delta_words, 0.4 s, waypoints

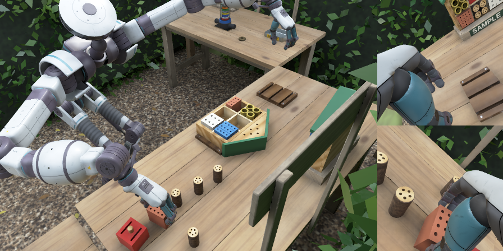R -167 869 521, 0 100 0, 85 0 -52, 81, tips 21 7 153, 29 109 155, 6 108 155. L 409 697 1321, 0 100 0, -68 0 73, 51, tips 21 -23 153, 30 -94 155, 6 -94 154. Camera 940, -5 68 73, 100 7 0

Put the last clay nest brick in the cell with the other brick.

R down 2 tipaway 0 close 13t500506500i500494500m500493500 L away 1t500500500i500500500m500500500
